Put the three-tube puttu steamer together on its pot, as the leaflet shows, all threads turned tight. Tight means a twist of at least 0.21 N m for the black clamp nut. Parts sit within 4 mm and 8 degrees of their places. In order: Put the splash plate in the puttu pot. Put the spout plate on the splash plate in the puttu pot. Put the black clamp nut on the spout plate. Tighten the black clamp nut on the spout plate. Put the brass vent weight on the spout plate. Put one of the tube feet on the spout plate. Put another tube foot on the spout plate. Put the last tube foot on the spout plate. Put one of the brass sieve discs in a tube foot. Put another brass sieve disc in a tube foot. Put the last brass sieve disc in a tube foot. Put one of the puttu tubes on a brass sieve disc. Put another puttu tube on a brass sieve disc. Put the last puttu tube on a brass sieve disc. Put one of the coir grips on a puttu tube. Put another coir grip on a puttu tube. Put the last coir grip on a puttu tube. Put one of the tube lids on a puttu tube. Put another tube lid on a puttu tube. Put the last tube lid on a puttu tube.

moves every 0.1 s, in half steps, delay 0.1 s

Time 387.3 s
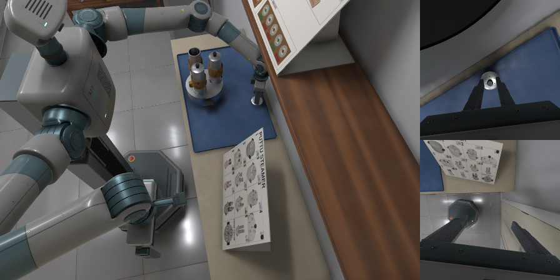C562 R456685283500600500502500400128e378622248 L546795462500600500479500402018e475698501

hold
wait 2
L495476505
L489452510
L479420523
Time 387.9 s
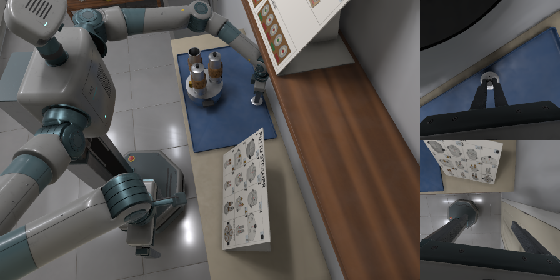C562 R456685283500600500502500400128e378622248 L545794462500600500479500402016e475697502

L465400537
L451386552
L440380559e460424589
L434378560
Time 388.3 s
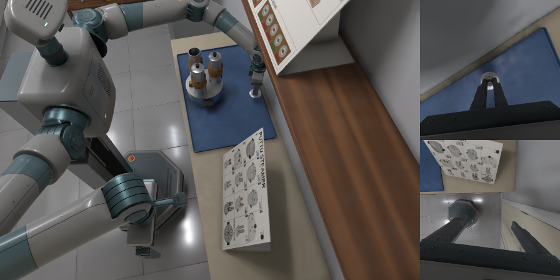C562 R456685283500600500502500400128e378622248 L541779467501600500479501402016e470687515

L430376559
L427378557
L425376553
L422374550
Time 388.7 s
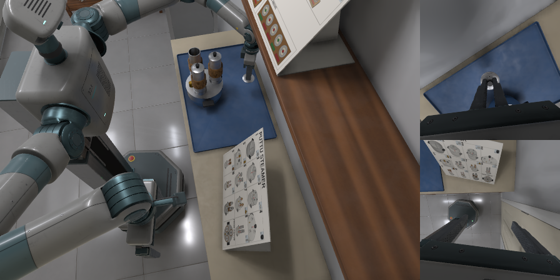C562 R456685283500600500502500400128e378621248 L530760476501600500479500402016e461676529

L420374546
L419374542
L417376538e437442556
L412378535
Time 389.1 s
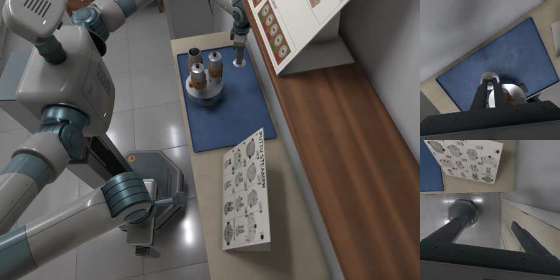C562 R456685283500600500502500400128e378621248 L518741483501600500479500402016e451667539

L404386532
L391404528
L378424522
L367452513
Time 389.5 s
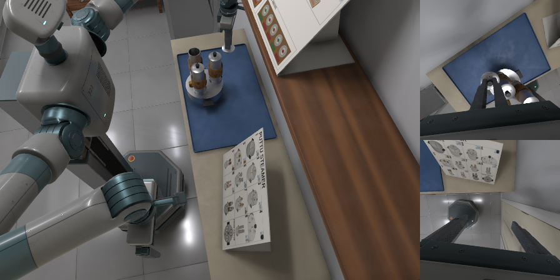C562 R456685283500600500502500400128e378621248 L503724488501600500479500402016e440661548

L359474506e422494550
L360490498
L371498490
L393510487
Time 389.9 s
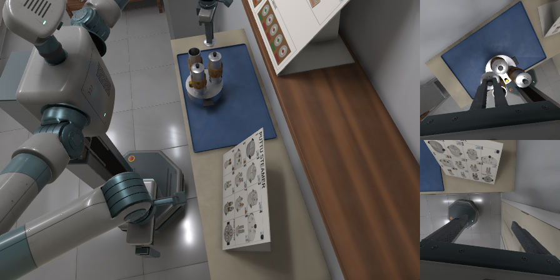C562 R456685284500600500502500400128e379621248 L483720488501600500479501402016e428660555

L415520486
L444528490
L467532493
L483528496
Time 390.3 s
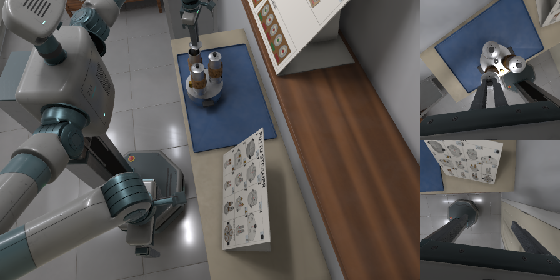C562 R456685283500600500502500400128e379621248 L470723486500600500479500402016e423662557

L492522499
hold
L496506501
hold
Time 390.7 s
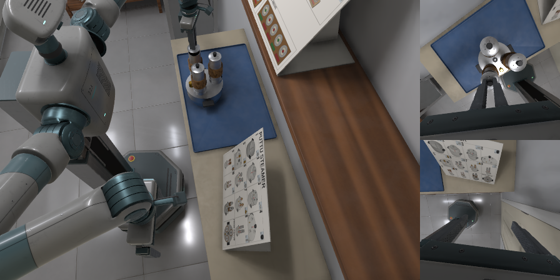C562 R456685283500600500502500400128e379621248 L469726486500600500479500402016e423664557

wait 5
L498498498
hold
hold
hold
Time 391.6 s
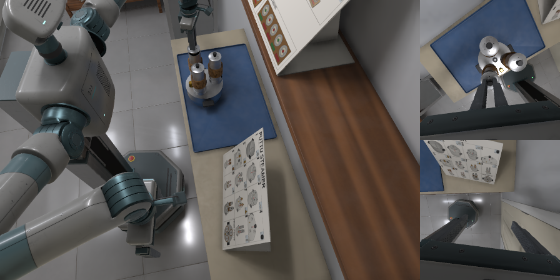C562 R456685283500600500502500400128e379621248 L469727486500600500479500402016e423664557

hold
L498502500
L498504500
L498508500
L498510500
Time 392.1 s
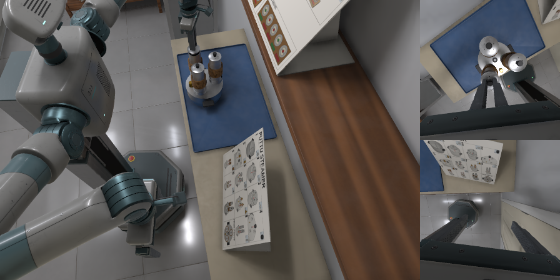C562 R456685283500600500502500400128e379621248 L469727486500600500479500402016e424664557

L498512500
L498512500
L498512500
L498514500
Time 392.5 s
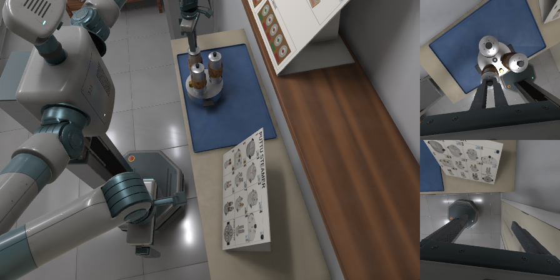C562 R456685283500600500502500400128e379621248 L469729486500600500479500402016e424665557

hold
L498506500
L498502500
hold
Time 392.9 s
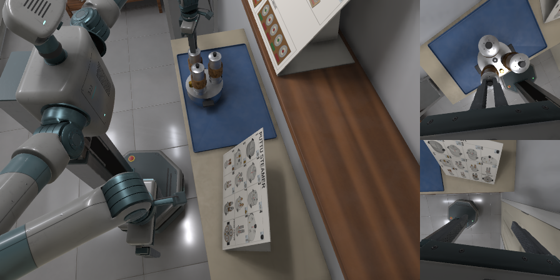C562 R456685283500600500502500400128e379621248 L469731486500600500479500402016e424666557

hold
L498500500500500498518
hold
hold
hold
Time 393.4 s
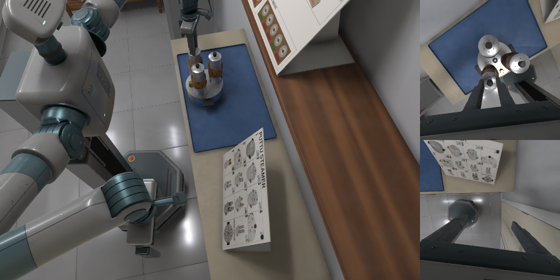C562 R456685283500600500502500400128e379621248 L469731486501600500479500402034e424666558

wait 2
L496474503500500502500e502486498
L497452507e498474498
L499436520
L501438538
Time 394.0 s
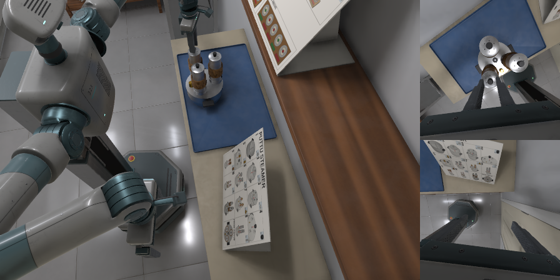C562 R456685283500600500502500400128e379621248 L469727486500600500479500402034e423664557

L504448572
L506460600
L508468614
L508474608
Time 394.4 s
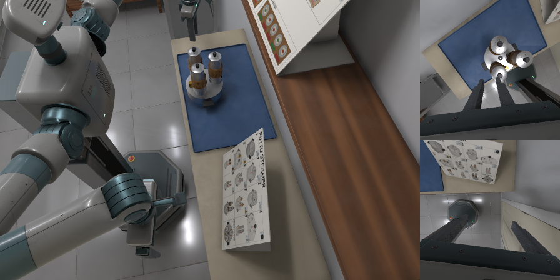C562 R456685283500600500502500400128e379621248 L470719499500600500479500402034e414664561

L504480586500500500500
L503486562
L501490536
hold
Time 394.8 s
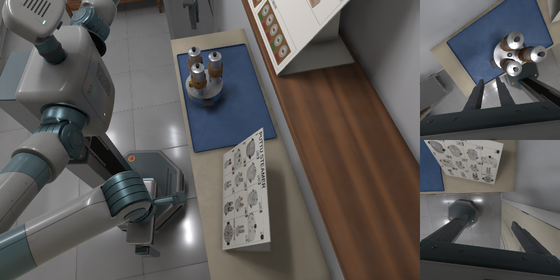C562 R456685284500600500502500400128e379621248 L471716511500600499479499402034e407666564

hold
hold
hold
hold
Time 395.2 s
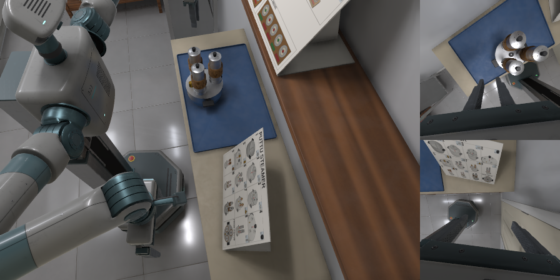C562 R456685283500600500502500400128e379621248 L471716512500600500479499402034e406666564

hold
hold
hold
hold
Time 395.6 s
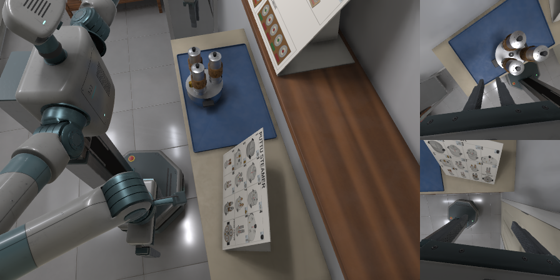C562 R456685284500600500502500400128e379621248 L471716512500600500479500402034e406666564

hold
hold
hold
hold
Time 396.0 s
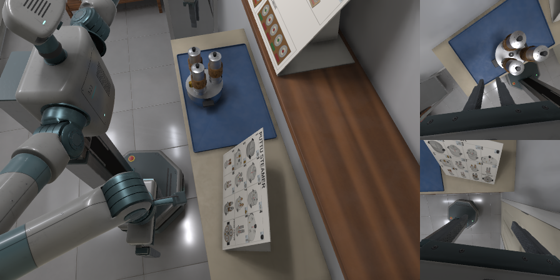C562 R456685284500600500502500400128e379621248 L471716512500600500479500402034e406666564

done
